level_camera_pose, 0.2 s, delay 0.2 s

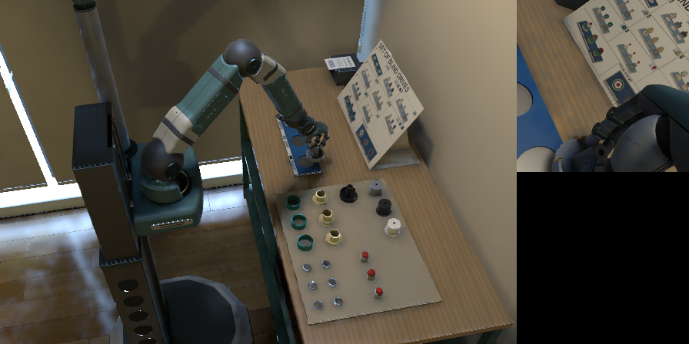R 185 1338 1403, 0 100 0, 80 0 61, 12, tips 15 32 125, 25 57 126, 6 60 125. Base. Camera 1434, -1 72 69, 100 1 0
R546834601500600500580500561012t500500500i500500500m500500500 B500500500

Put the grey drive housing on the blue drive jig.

R538833620500600500571500571000t501512496i499494498m500495498
